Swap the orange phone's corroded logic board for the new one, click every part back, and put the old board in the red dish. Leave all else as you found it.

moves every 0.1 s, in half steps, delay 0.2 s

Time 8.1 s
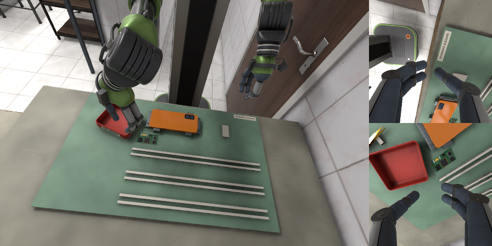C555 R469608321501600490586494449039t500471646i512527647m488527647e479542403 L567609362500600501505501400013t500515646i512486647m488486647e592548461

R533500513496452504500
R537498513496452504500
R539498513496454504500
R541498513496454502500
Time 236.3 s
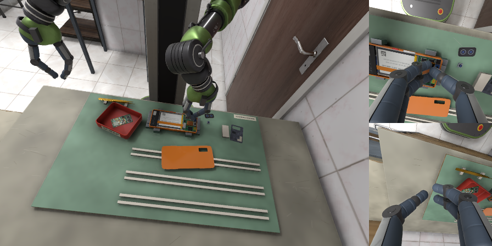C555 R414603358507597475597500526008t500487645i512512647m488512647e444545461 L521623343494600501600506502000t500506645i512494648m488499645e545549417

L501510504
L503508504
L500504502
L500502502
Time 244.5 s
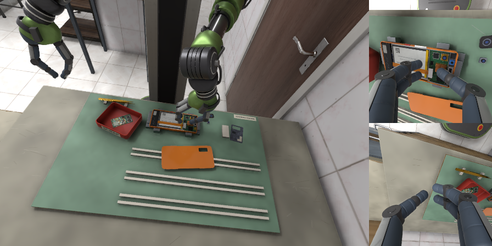C555 R414602358507597475597500526008t500487645i512512647m488512647e444545461 L516625339472596503595529491025t500519643i512477647m488477647e545549417

L503528507t500511504
L501526508t500514506
Lt500517507
L500524508t500520507
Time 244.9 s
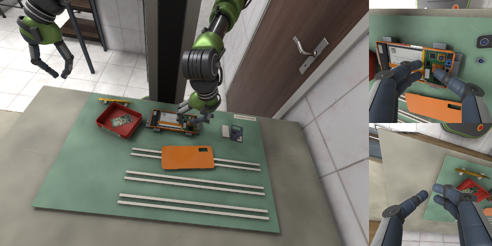C555 R414602358507597475597500526008t500487645i512512647m488512647e444545461 L517626339472596503596528491020t500514641i512477647m488477647e545549417

Lt500523508
Lt500525508
Lt500527508
L498522509t500507505i500505500m500505500
L497518507t500503504
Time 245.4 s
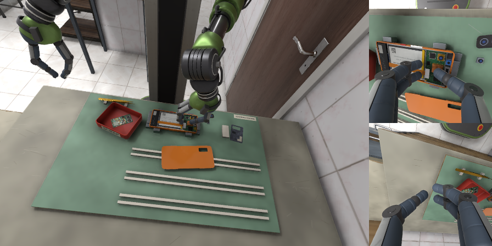C555 R414602358507597475597500526008t500487645i512512647m488512647e444545461 L517626339472596503596528491020t500514642i512477647m488477647e545549417

L493510505t500502503i500505500m500505500
L489502504t500502503i500505500m500505500
L485494505t500501503i500505500m500505500
L482490503i500505500m500505500
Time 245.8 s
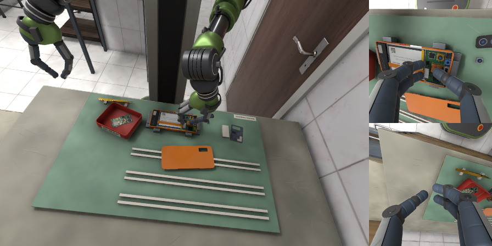C555 R414602358507597475597500526008t500487645i512512647m488512647e444545461 L517626339472596503596528491014t500513643i512481647m488482647e545549417

L486482503t500498501i500505500m500505500
L492472501t500497500i500505500m500505500
L501464504t500491497i500507498m500507498
L507466505500498498500t500498500i500502500m500502500
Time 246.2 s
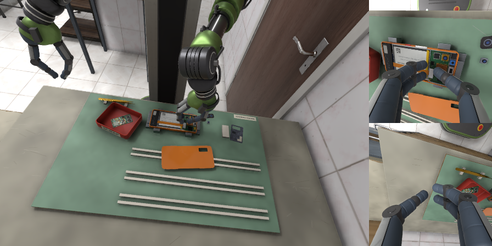C555 R414602358507597475597500526008t500487645i512512647m488512647e444545461 L515624339472596504595529491010t500514645i512487647m488487647e545549417

L522476506500496492500t500492496i500507497m500507497
L538490507499494484500t500503502i500499501m500499501
L557502510499490474500
L572508513497488464500
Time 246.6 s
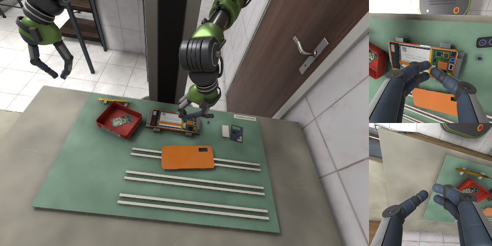C555 R414602358507597475597500526008t500487645i512512647m488512647e444545461 L516619339473596504596528492000t500508644i512492646m488492646e546549418

L578512514497486462500t500502501
L576512514497486462500
L565510512496488468500
L547508509497492476500
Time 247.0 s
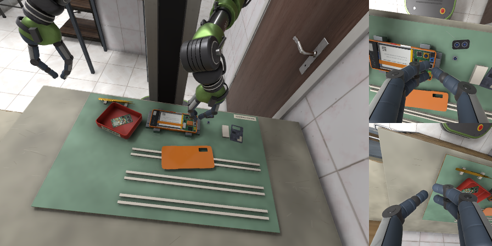C555 R414602358507597475597500526008t500487645i512512647m488512647e444545461 L525620340486599502599514497002t500510646i512491647m488491647e546549419

L530504507499496486500
hold
L507500503
hold
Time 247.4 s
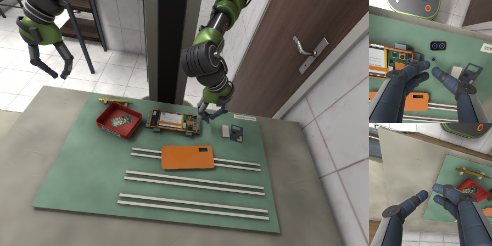C555 R414602358507597475597500526008t500487645i512512647m488512647e444545461 L535621342503600500600497503002t500511646i512491647m488491647e547549420

hold
L500506502500498500500
L500516502500496500500
L500528502500494500500
L501536504500494500500
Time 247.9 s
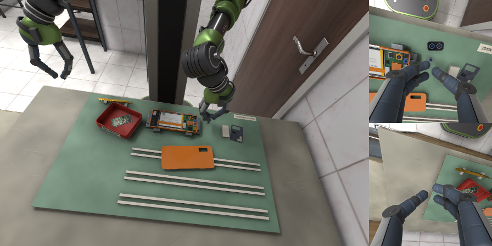C555 R414602358507597475597500526008t500487645i512512647m488512647e444545461 L537622342505600500600495504002t500511646i512491647m488491647e546549420

L501534504500494500500
L500526502
L502518502
L500512502
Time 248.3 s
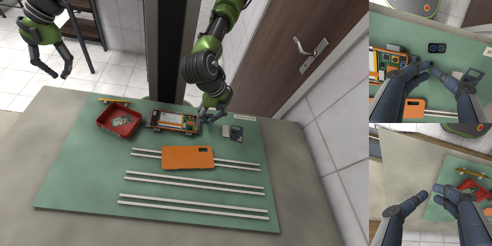C555 R414603358507597475597500526008t500487645i512512647m488512647e444545461 L537627342505600501600495507003t500511646i512491647m488491647e546549418

L500508502
hold
hold
hold
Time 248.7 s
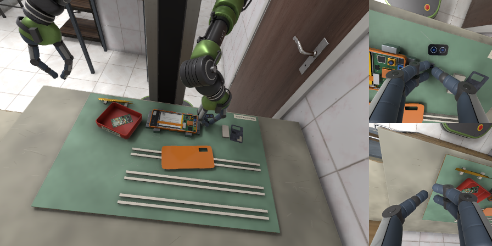C555 R414603358507597475597500526008t500487645i512512647m488512647e444545461 L537630342505600501600495508003t500511646i512491647m488491647e545549417

Lt500495500i500504500m500504500
Li500505500m500505500
Lt500498499i500501499m500501499
Lt500495497i500504498m500504498
Lt500492496i500506497m500506497
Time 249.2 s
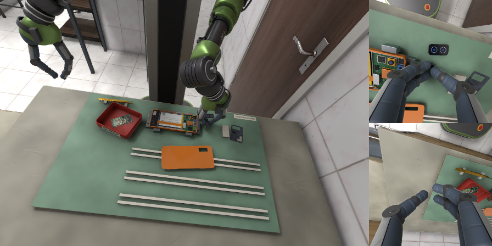C555 R414603358507597475597500526008t500487645i512512647m488512647e444545461 L537630342505600501600495508000t500508646i512493647m488493647e545549417

Lt500490496i500508498m500508498
Lm500507498
hold
hold
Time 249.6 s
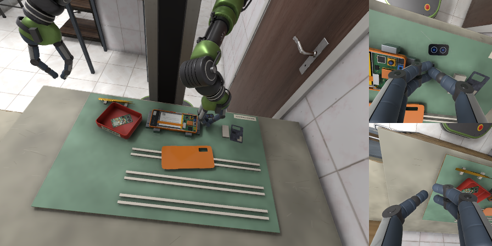C555 R414603358507597475597500526008t500487645i512512647m488512647e444545461 L537630342505600501600495508000t500504644i512495646m488496645e545549417

L502498502
L502494502
L502486502
L500478502
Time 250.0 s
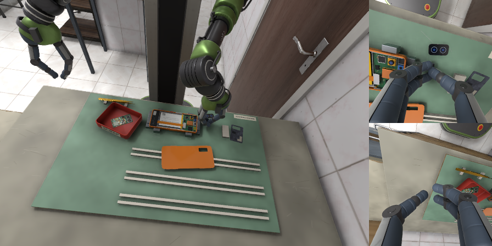C555 R414603358507597475597500526008t500487645i512512647m488512647e444545461 L537630342505600501600495508000t500504645i512495647m488497646e545549417

L492462501i500507496
L480450504498500502500
L450454505500500508500
L420468507501500514500
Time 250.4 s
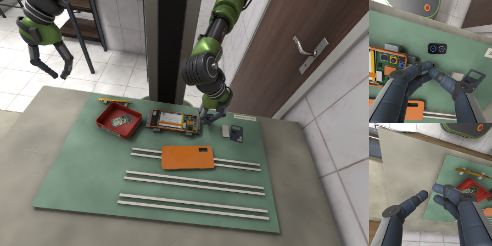C555 R414603358507597475597500526008t500487645i512512647m488512647e444545461 L537627342505600501600495508000t500504644i512495647m488497646e546549418

L406484508501500518500
L410494507501500518500
L436506506503500514500
L462514505
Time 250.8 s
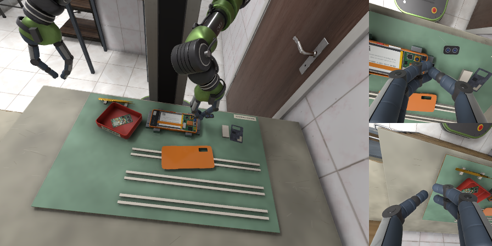C555 R414602358507597475597500526008t500487645i512512647m488512647e444545461 L528621343500600501600500508000t500504644i512495646m488497646e545549418

L484514503501500504500
hold
L498502502
hold
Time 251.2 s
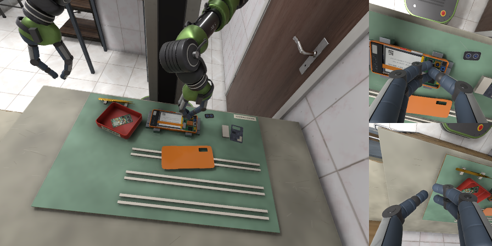C555 R414603358507597475597500526008t500487645i512512647m488512647e444545461 L517622343494600502599506508000t500504644i512495646m488497646e543549416

hold
L498506502
L498510502
L498512502
L498512502
